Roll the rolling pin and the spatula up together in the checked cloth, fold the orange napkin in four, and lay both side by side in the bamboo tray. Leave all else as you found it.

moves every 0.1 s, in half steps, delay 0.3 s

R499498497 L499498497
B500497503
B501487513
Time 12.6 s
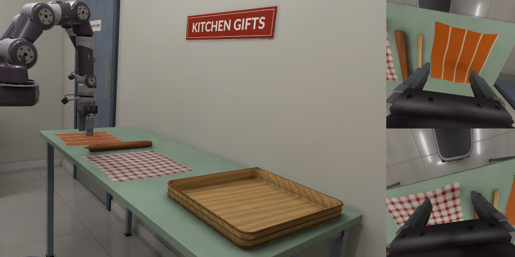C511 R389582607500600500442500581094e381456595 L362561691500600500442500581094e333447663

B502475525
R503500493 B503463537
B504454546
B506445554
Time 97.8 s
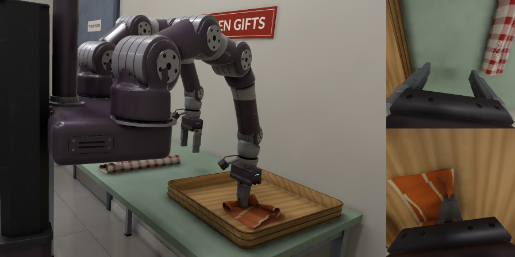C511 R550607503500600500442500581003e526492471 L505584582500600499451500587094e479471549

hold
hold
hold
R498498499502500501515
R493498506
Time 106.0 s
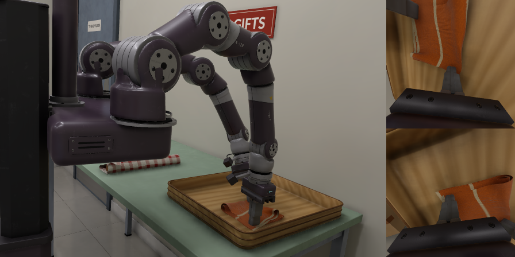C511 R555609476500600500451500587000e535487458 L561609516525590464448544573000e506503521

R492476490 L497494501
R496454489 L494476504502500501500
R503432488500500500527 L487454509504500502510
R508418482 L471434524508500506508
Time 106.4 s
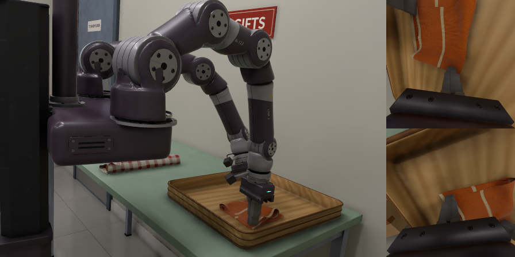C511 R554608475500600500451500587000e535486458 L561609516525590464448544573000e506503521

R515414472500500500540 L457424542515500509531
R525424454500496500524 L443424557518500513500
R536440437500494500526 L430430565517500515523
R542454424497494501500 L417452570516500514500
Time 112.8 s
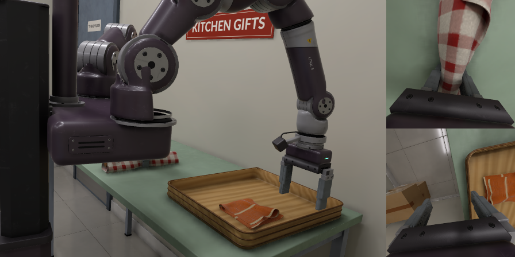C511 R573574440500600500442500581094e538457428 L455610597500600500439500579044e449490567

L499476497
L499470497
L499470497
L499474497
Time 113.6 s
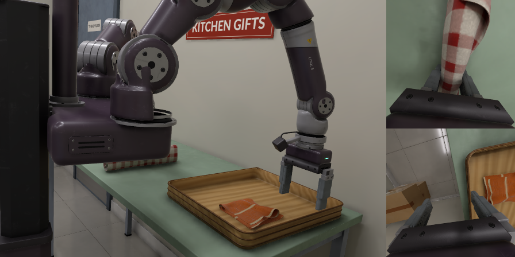C511 R573574440500600500442500581094e538457428 L455602597500600500439500579044e449482565

hold
hold
hold
hold
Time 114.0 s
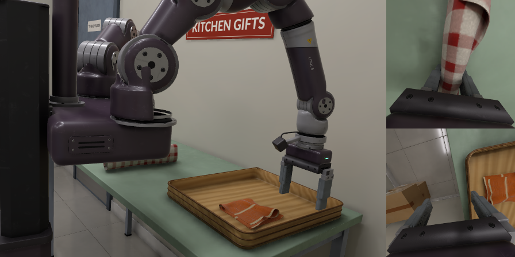C511 R573574440500600500442500581094e538457428 L455601597500600500439500579044e449482565

hold
hold
L499488497
L499478497
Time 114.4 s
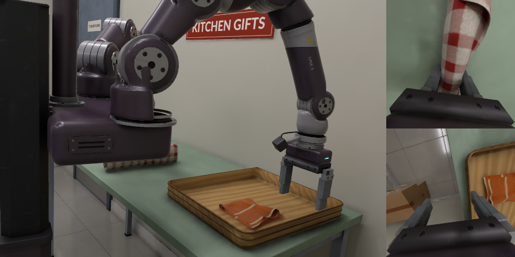C511 R573574440500600500442500581094e538457428 L455601597500600500439500579044e449482565

L502466496
L505456494
L514452484
L525450474
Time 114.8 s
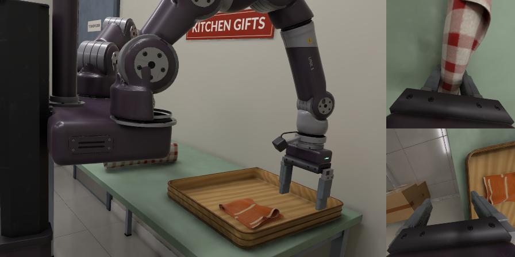C511 R573574440500600500442500581094e538457428 L455600597500600500439500579044e449480565

L538456465
L548464458
L557472454
Re498500499 L560480451e543476478
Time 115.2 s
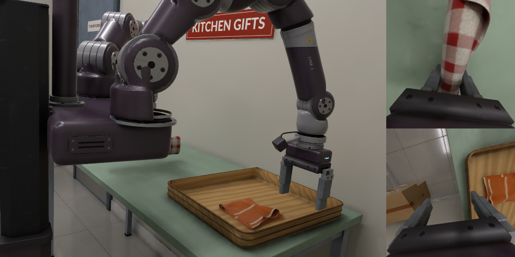C511 R573574440500600500442500581094e538457428 L458590594500600501439499579044e451471561

L561488449
L562492447
L562494447
L561496444
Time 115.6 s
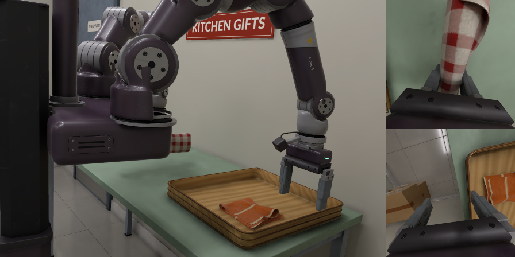C511 R573574440500600500442500581094e538457428 L470585585499600501439499579044e459465555

L563498445499502497500
L564498448
L564498448
L562498447
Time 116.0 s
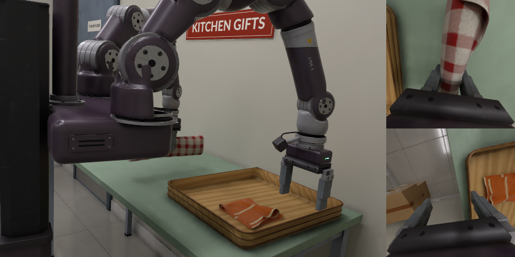C511 R574574440500600500442500581094e538457428 L484584574499600501439499579044e469463549

L562498447500502500500
L562498447
L562498447
L562498447
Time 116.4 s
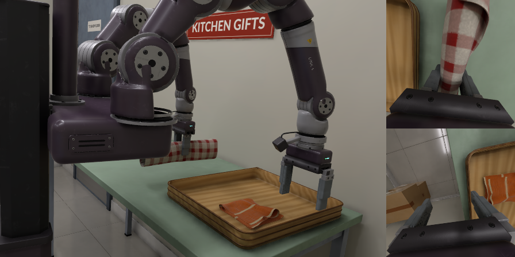C511 R574574440500600500442500581094e538457428 L498584563500600501440499580044e479463541

L561498449
L563498450499502497500
L562498447
L562498447
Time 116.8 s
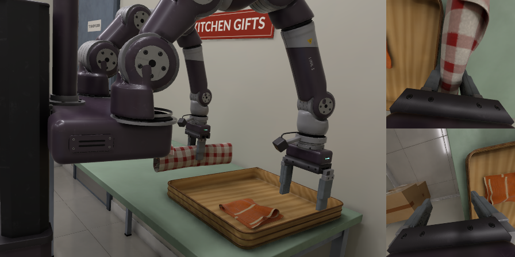C511 R574574439500600500442500581094e538457428 L512585551499600501441499580044e488464533

L564498448
L561500449
L561498449498502499500
L561498449
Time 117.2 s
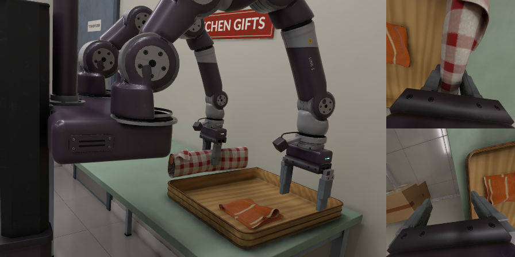C511 R574574439500600500442500581094e538457428 L526585540499600501441499581044e495467524

L561498449
L558498450
L551498457
L543498465
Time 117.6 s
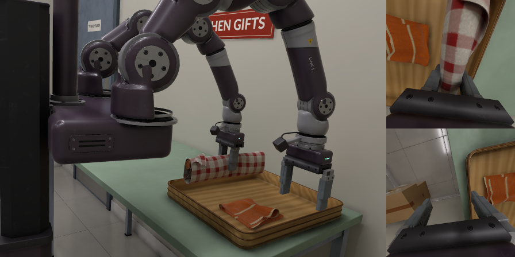C511 R574574439500600500442500581094e538457428 L540585529499600500442499581044e502471516

L529496476
L516496485
L505496494
hold
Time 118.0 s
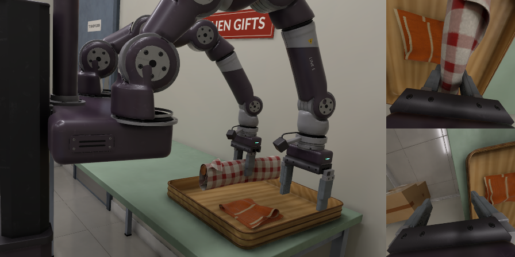C511 R574574439500600500442500581094e538457428 L552586520499600501442499581044e506477509

L497496501
hold
hold
hold
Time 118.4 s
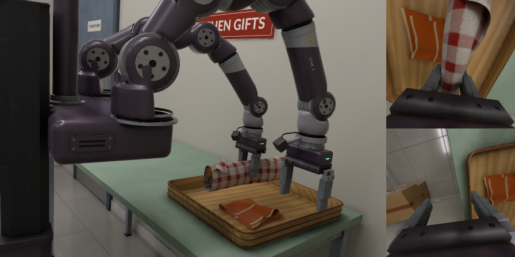C511 R574574439500600500442500581094e538457428 L555586518500600500442499581044e507478508

L497496503
hold
hold
L496496500
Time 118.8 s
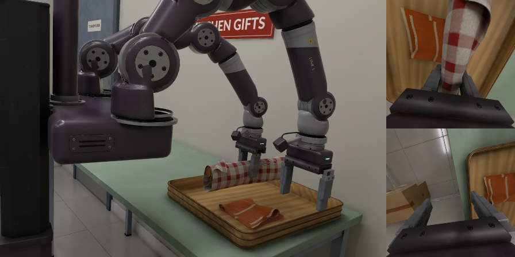C511 R574574439500600500442500581094e538457428 L555586518500600500442499581044e507478508

hold
hold
hold
hold
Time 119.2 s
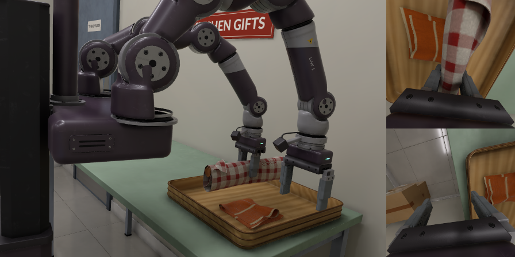C511 R574574439500600500442500581094e538457428 L554586518500600500442500581044e507478508

L497506503
L494518508
L490532513
L488542516499502497500
L484544519
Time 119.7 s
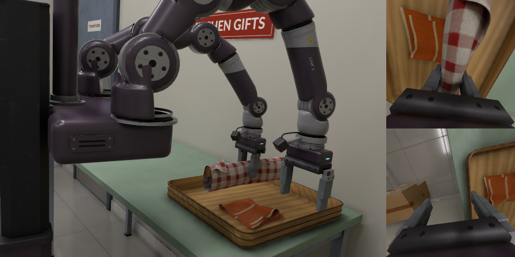C511 R574574439500600500442500581094e538457428 L554586518499600500442499581044e507479508

L485540522
L483534523
L480530524
L482524525
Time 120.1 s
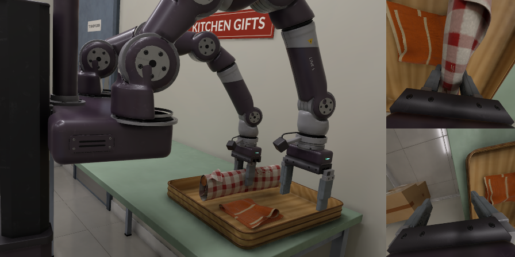C511 R574574439500600500442500581094e538457428 L552596522500600500443500582044e508485511

L483520523
L484514521
L482512520
L482510520
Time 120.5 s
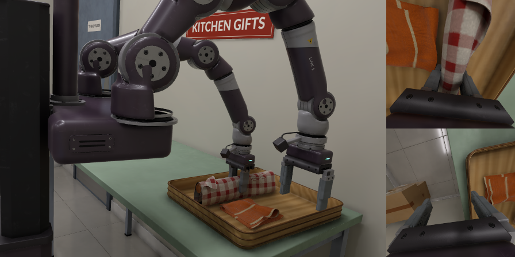C511 R574574439500600500442500581094e538457428 L549603527500600500443501582044e508490515

L484508521
L486508516502500501500
L489508510
hold
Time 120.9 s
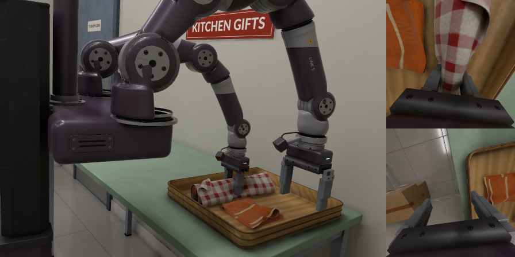C511 R574574439500600500442500581094e538457428 L545607532501600500443501582044e507492518

hold
L494506504
hold
hold
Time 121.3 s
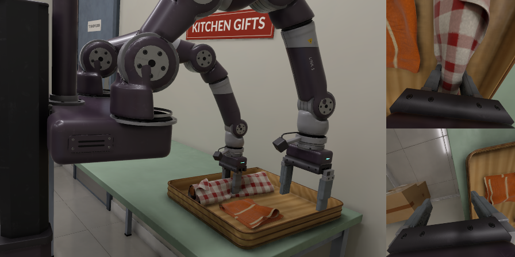C511 R574574439500600500442500581094e538457428 L544607534501600499442501582044e506493520

hold
L495508502502500501514
L495506502
hold
L500500500500500500500
